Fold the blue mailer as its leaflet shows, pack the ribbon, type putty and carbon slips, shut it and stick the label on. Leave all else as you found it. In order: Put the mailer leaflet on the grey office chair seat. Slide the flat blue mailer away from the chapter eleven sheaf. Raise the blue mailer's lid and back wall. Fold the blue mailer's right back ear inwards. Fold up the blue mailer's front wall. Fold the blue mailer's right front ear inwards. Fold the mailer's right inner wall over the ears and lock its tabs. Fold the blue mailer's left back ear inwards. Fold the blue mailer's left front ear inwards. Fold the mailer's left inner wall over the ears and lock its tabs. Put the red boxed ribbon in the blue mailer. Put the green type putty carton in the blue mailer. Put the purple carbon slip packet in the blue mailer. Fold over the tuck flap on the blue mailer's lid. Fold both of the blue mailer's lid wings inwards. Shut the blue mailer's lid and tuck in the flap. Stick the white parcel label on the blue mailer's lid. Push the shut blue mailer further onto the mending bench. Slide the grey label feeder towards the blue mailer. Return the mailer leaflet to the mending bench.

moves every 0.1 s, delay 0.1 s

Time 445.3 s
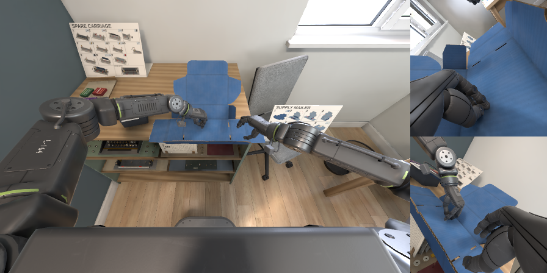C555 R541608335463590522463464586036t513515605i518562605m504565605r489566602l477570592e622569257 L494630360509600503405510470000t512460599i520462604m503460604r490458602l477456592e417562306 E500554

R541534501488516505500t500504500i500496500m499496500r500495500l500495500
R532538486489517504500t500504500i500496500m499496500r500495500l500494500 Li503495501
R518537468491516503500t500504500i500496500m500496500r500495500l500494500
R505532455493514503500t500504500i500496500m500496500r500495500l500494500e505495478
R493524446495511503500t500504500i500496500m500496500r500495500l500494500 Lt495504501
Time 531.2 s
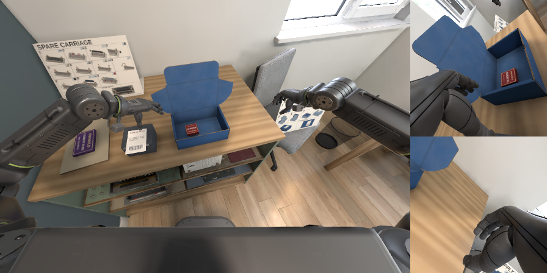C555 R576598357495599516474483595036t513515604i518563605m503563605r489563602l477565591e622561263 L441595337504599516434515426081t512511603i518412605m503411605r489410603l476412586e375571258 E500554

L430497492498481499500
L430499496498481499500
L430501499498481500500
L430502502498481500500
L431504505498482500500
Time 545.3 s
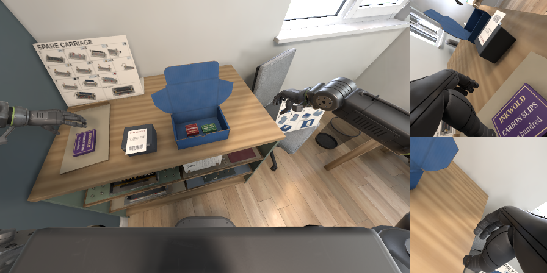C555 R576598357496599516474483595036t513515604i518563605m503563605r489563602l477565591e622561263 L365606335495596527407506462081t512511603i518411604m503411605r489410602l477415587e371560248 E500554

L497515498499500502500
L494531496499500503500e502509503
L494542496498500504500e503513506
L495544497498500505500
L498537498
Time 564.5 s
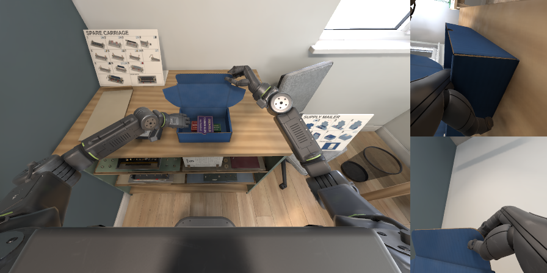C554 R519570366410526536499418557000t517537603i519547607m504543603r490538602l477539592e584607276 L469627359500580560400500499032t513483604i517438605m504438605r489438603l477437592e396589281 E500554

R499523503523496504500
R499523505523496503500
R498525507522496503500e465506508
R499526511522497502500t502527484i496478490m500492496r502492497e476497514
R499528515521498501500t501510496i499493498m500496499r501495498
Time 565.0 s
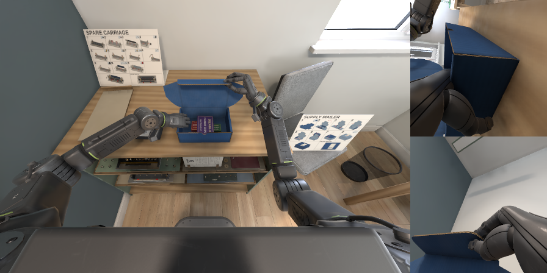C554 R519576367408509537500403524000t515536604i519545606m504546605r488547605l476540592e565614277 L469627359500580560400500499032t513483604i517438605m504438605r489438603l477437592e396589281 E500554

R499528520519498500500t502501500i500502501m500499500r501496499
R498528524515498500500t503501499m500499499r501495498l500501500
R497526525512498500500t503501499i500505501m500499499r502494498l500503500e492473535
R496519518507499500500t503500499i501507501m500499498r502491497e498478526
Rt502497499i500508500m500501498r502492496l500506500
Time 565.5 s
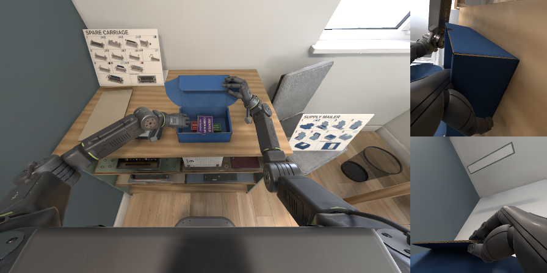C554 R520585375407499538501400499005t514532604i519547607m504552606r487560607l476542592e559605289 L469627359500580560400500499032t513483604i517438605m504438605r489438603l477437592e396588280 E500554

Rt501492500i499508499m500504498r502496494l500512500
R497504501t499491500i499506498m499504498l500512500
Rt498494501i499503499m499504499r503492495
Rt498498501r503489495l500505500
Ri500499500r503488496
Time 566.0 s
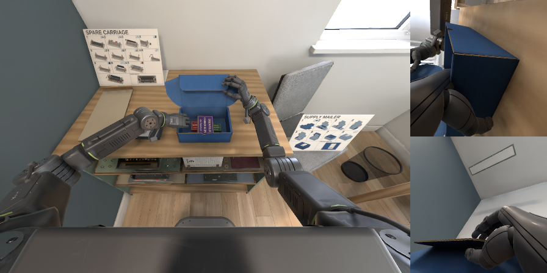C554 R519587376407499538501400499020t514524604i518555606m503558604r489563603l476555592e560604290 L469627358500580560400500499032t513483604i517438605m504438605r489438603l477437592e396588280 E500554

Rt499501500r502488496
Rm499500501r501487496
R499496493495500500500t499506500i500494500m500502501r499498499l501495500
R500484479487500500500t500505500r499500500
R500475471481500500500t500505500i500493500l500495500
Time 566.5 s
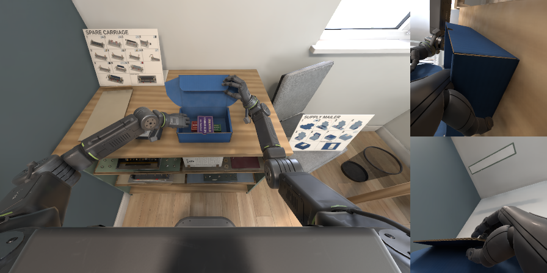C555 R519585374407502538500400505015t513528605i518551606m503560605r490563602l477553592e561607286 L469627358500580560400500499032t513483604i517438605m504438605r489438603l477437592e396588280 E500554

R500472472478500501500t500505500i499499499r500501500l500495500
R499476480477500501500t500503499i499495498m500499500r500500501l500499500
R499481487477499501500t500497500i499501499m500491500r500489500l500504500
R499485491477499501500t500496500i500501499
R499487494477500501500l501506501e540487495
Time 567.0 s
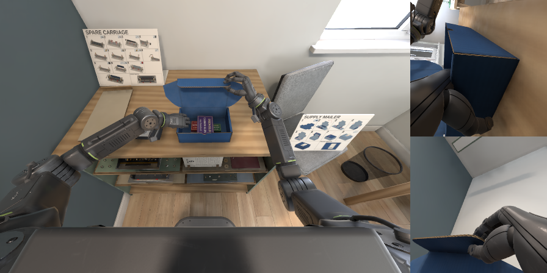C555 R519576365407515534500408538010t513529604i517550605m503554605r490555602l476552591e574612274 L469627358500580560400500499032t513483604i517438605m504438605r489438603l477437592e396588280 E500554

R499491496481500501500t500493500i500507500m500503500r500503500l501508500
R500495497t500492500i500508500m500507500r500507500l500508500
Rt500493500
hold
hold
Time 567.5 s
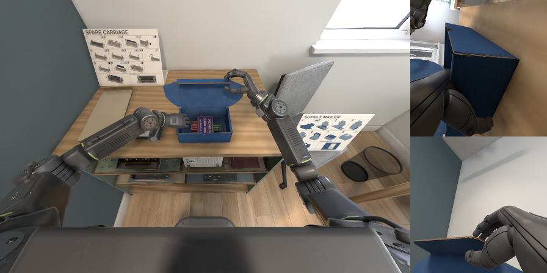C555 R519574364407519532500415553026t513520605i518558605m503559605r490560602l476561592e583608273 L469627358500580560400500499032t513483604i517438605m504438605r489438603l477437592e396588280 E500554

hold
R511498496t500495500i500505500m500504500r500504500l500505500 L499496500
R530494490 L499477501
R538490488496501499500 L500458501
R529490491489503497500 L501444499
R515490496483504496500m500501500 L493445498499498498500t500502500i500498500m500499500r500499500l500498500
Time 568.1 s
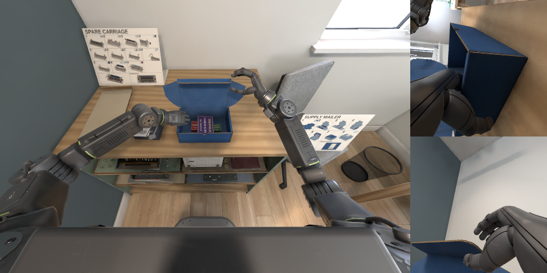C555 R528572361408521532500417555034t512516605i518563605m503563605r490563602l476565592e592605268 L469619358500579561400500499032t513483604i517438605m504438605r489438603l477437592e394584280 E500554

R507492500479505495500e556441505 L478454499495493493500
R504494503478505495500e555425509 L468464501492488489500
R504496503478505494500e549411512 L465469504490486487500
R505497503478505494500 L469473505489486487500
R507498503479504495500 L474477507489487487500
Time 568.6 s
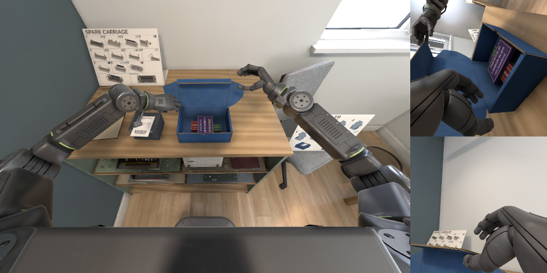C555 R530569362412537528498438578035t512515605i518563605m503563605r490564602l476566592e614573273 L459601359502585553402512485035t513485604i517437605m504437606r489437603l477435592e388577278 E500554

R509500503480504495500 L479479508490488488500
R508500504480504494500 L482480509489488488500
R509500505479504493500 L483480510489487487500
R512501506478503493500 L484482511488486487500
R514503506477502493500 L486483511488486486500
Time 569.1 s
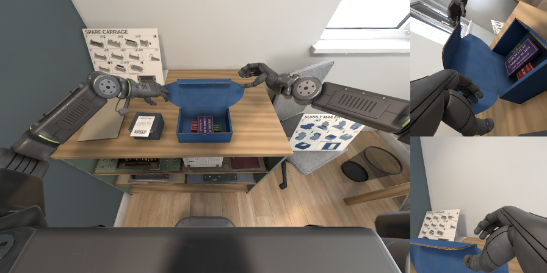C555 R533569364416551519500464593035t512515605i518563605m503563605r490564602l476566592e616541277 L450592362510591539410525464035t513485604i517437605m504437606r489437603l477435592e386574277 E500554

R514503506477502493500e488464507 L488484511487487486500
R513503507478501493500e488476509 L490485511487487486500
R516501511481499492500e489490512 L492487511487487487500
R520501515486497492500e492505513 L493489511487487487500
R523512519491497494500e494518514 L494490510487487487500
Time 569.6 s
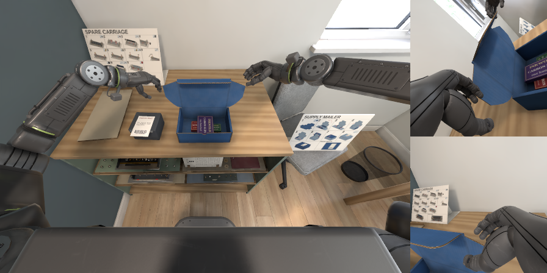C555 R540571367422562501498496600035t512515605i518563605m503563605r490564602l476566592e612532280 L446586367523594524426533442035t513485604i517437605m504437606r489437603l477435592e388573280 E500554

R523526520495499498500 L496492509488487486500
R512538517499502502500 L497493509488487486500e503497505
R499541512502504504500 L498494508487487486500
R494529506 L499495507487487486500
R495515502 L500497506487487486500
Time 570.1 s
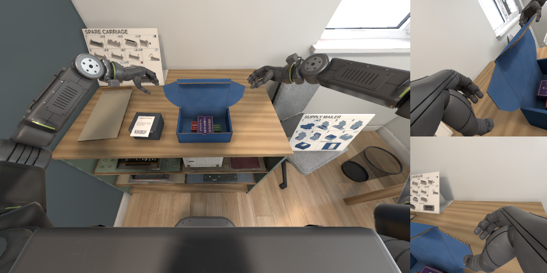C555 R545583374422563498499501600035t512515605i518564605m503563605r490564602l476566592e610543284 L445583371539591512446533422035t513485604i517437605m504437606r489437603l477435592e389572282 E500554

R498504500501501501500 L501498506487487486500
L502499505487487486500
L503501504487488487500
L503502504487488487500
L504503503487488486500
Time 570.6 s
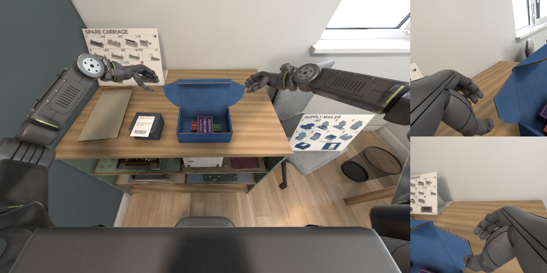C555 R544586375421562500500500600035t512515605i518564605m503563605r490564602l476566592e610544285 L446582374556583503469525408035t513485604i517437605m504437606r489437603l477435592e390573283 E500554

L505504502487487486500
R500499498 L506506501487487486500
L506507500487487486500
L507507499487487486500
L507508498487488487500
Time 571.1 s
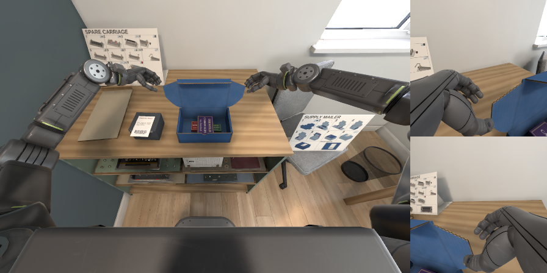C555 R544586375421562500500500600035t512515605i518564605m503563605r490564602l476566592e610544285 L449584375572569500491509401035t513485604i517437605m504437606r489437603l477435592e391575282 E500554

L505505498491492491500
hold
L501500499
hold
hold
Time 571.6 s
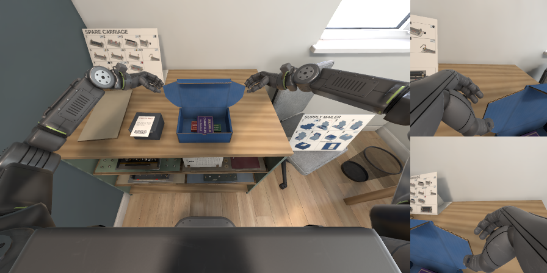C555 R544586375421562500500500600035t512515605i518564605m503563605r490564602l476566592e610544285 L451586375579562500500500400035t513485604i517437605m504437606r489437603l477435592e391576282 E500554

hold
Re501512500
R499499499e502522500
R500499499500500500500e502530498 Le502502502
R500499499e501533497
Re499531499
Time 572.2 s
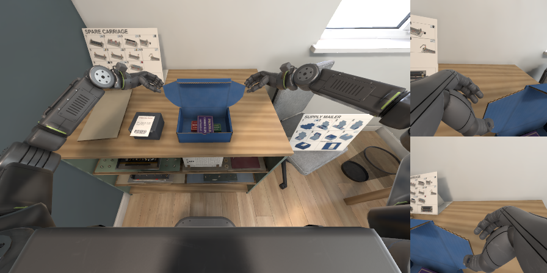C555 R544585375421562500500500600035t512515605i518564605m503563605r490564602l476566592e611552284 L451585375579562500500500400035t513485604i517437605m504437606r489437603l477435592e391576282 E500554

Re497533499
R500499499e495534499
Re493536499
Re490537500
R500498500e487537501
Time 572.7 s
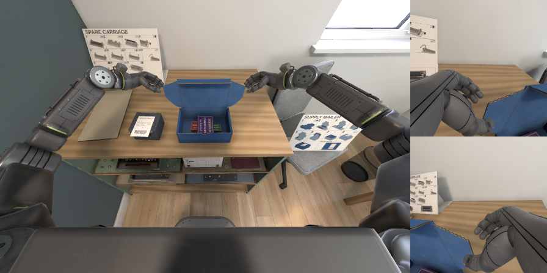C555 R544586375421562499500500600035t512515605i518564605m503563605r490564602l476566592e609567283 L451586375579562500500500400035t513485604i517437605m504437606r489437603l477435592e391576282 E500554

Re483538502
Re480538502
R501499499e483530502
hold
hold
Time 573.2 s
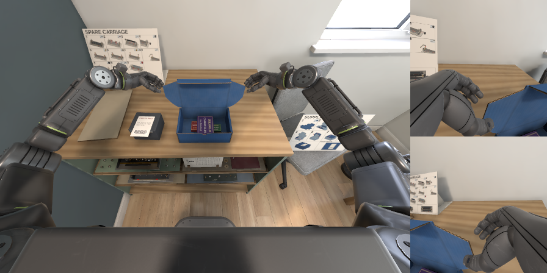C555 R544586375421562499500500600035t512515605i518564605m503563605r490564602l476566592e603580283 L451586375579562500500500400035t513485604i517437605m504437606r489437603l477435592e391576282 E500554

hold
hold
R491505499 L508506499
R482512500 L517513499500499500500e505504503
R475518501 L523518499
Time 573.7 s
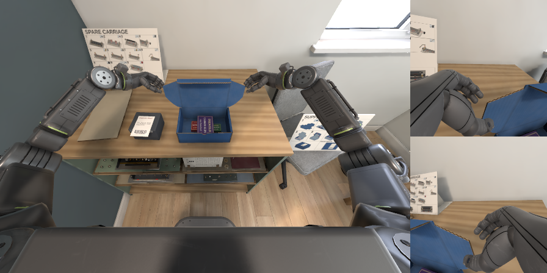C555 R542587375421562500500500600035t512515605i518564605m503563605r490564602l476566592e602581284 L453588375579562500501500400035t513485604i517437605m504437606r489437603l477435592e392577282 E500554

R475518501500499500500 L523518499
R483513500 L516512499
R491506499 L509506499
R497501499
Rt500503500i500498500m500497500r500498500l500497500 Lt500498501i500503500m500503500r500504500l500502500
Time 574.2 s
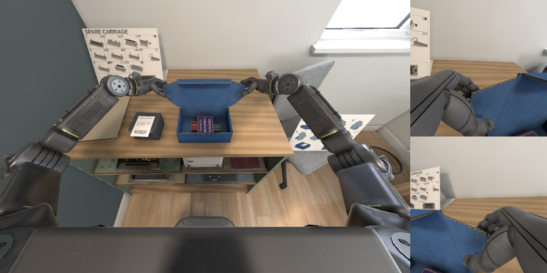C555 R535593376421562499499500600035t512515605i518564605m503563605r490564602l476566592e598584285 L460593375579562501501500400035t513485604i517437605m504437606r489437603l477435592e394579283 E500554

Rt500505500i500496500m500495500r500495500l500494500 Lt500495501i500505500m500506500r500506500l500504500
Rt500505500m500495500 Lt500495500i500505500r500506500
Rt500505500i500496500m500495500r500495500l501494500 Lt500494500i500505500m500506500r500506500l500504500
Rt500504500i500496500m500495500r500496500l501495500 Lt500494500i500505500m500506500r500506500l500504500
Rt500504500m500495500r500496500l500495500 Lt500495500i500505500m500506500r500506500l500505500
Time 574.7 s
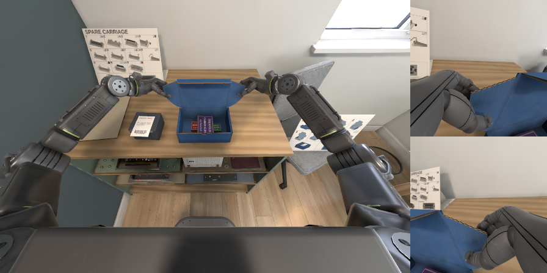C555 R535592376421562499499500600022t513522605i518558605m503556605r490557602l477557592e598584285 L460593375579562501501500400021t513478605i517444605m504445606r489446603l477440592e394579283 E500554

Rt500504500i500496500m500495500r500496500l500495500 Lt500495500i500505500m500506500r500506499l500505500
Rt500504500i500496500m500495500r500496500l500495500 Lt500495500i500505500m500506500r500506499l500505500
Rt500505500m500495500r500496500l500495500 Lt500495500i500506500m500506500r500506500l500505500
Rt500505500i500496500m500495500r500496500l500495500 Lt500494500i500506500m500506500r500505500l500505500
Rt500505500m500495500r500495500l500495500 Lt500494500i500506500m500506500r500505500l500505500
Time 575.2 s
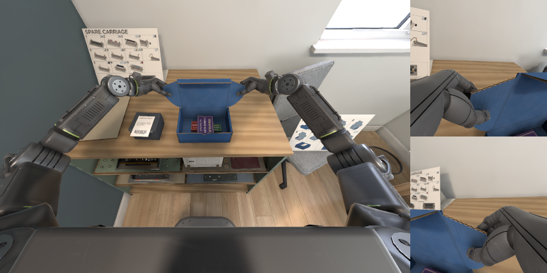C555 R535592376421562499499500600010t513528605i518553605m503548605r490551602l477550592e598584285 L460593375579562501501500400005t513470605i517452606m504454606r489454602l477448592e394579283 E500554

Rt500505500i500496501m500495500r500495500l500495500 Lt500494500i500506500l500505500
Rt500505500i500496501m500495500r500495500l500496500 Lt500492497i500505498m500503498r500504500l500507500
Rt500500499i500495500r500495500 Lt502477489i500511494m500507495r501503499l500508500
Rt500499499i500493499m500499499r500496500 Lt505464478i499517490m501511493r501506497
Rt501510497i500495498m500496498r500494500l500496500 Lt506462474i498519489m501512493r502507497
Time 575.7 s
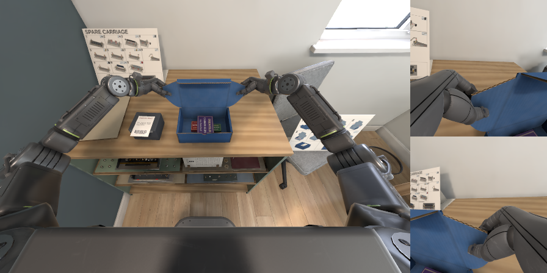C555 R535592376421562499499500600002t513530605i518546606m503544606r490543602l476544592e598584285 L460593375579562501501500400000t513467604i518456605m502457605r489457602l477458592e394579283 E500554

Rt503526489i499488495m501493496 Lt506462475i498520489m502512493r501506497l500502500
Rt505538478i499483490m501489494r501495498
Rt505539475i499480489m501488493r501493496l501499500 Lm500513493r501506497
Rt505537476r502492496
Ri499479489r501493496
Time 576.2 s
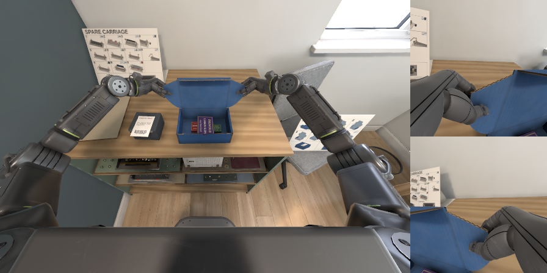C555 R535593376421562499499500600000t513535604i517545605m504543605r489541602l477541592e598584285 L460593375579562501501500400000t514466604i517456605m505457605r489459602l477460592e394579283 E500554

Ri499479488
hold
hold
R500499498500501500500 L500499498500498499500
R500499495500508501500 L500499495500492499500
R500500492500515502500 L500499492500485498500
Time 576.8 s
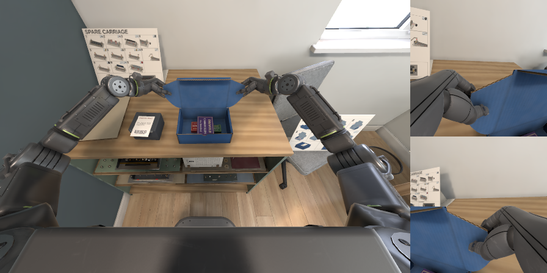C555 R535593375421561501501500600000t514535604i518545605m504543605r488541602l477541592e599584284 L460593374579561503504500400000t514466604i517456605m505457605r489459602l477460592e393579282 E500554

R499499489500520503500 L501499489500480498500
R499499487501522503500t504536476r503493497 L502499488501478497500
R498499487502522505500 L503500488502478495500
R496500488502522507500 L504500488502478493500
R494500488503521508500 L505500488503478492500
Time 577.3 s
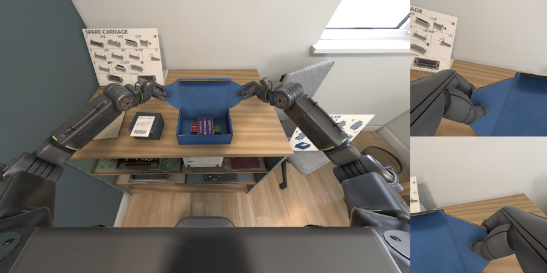C555 R534593372423557527532499595000t514535604i518544605m504543605r491542602l477541592e602589277 L460593371577557528534501406000t514466604i517456605m505457605r489458602l477460592e390583276 E500554

R493500488503521509500i498480489r500493496 L507500488503478491500
R491500487504521509500 L509501488504478491500e518532491
R489500487505521510500 L511501488505479491500e523534492
R488500488506521509500e468534489 L513501488506479491500e528535493
R487500488506522509500e463534491 L514501488506479492500e534536495
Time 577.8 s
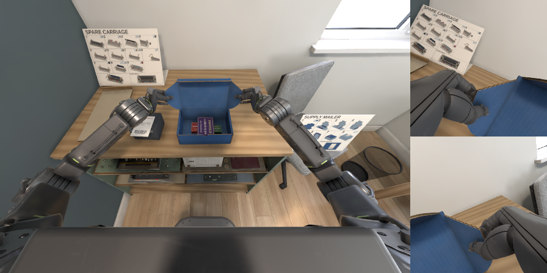C555 R532593368429546554560499580000t514534604i517545605m504543605r490540601l477541592e593603272 L463593367570546555562501421000t514466604i517456605m505457605r489459601l477460592e397596272 E500554

R485500489506522508500e458532493 L516501489506478493500e540535498
R483500490505522507500 L518501491505478494500e545532502
R480500493504522505500 L520501493504477495500
R479501493503521504500e441523500 L521502494503478496500e556527505
R480505488501518503500e444522492 L520506489501482497500e554527497
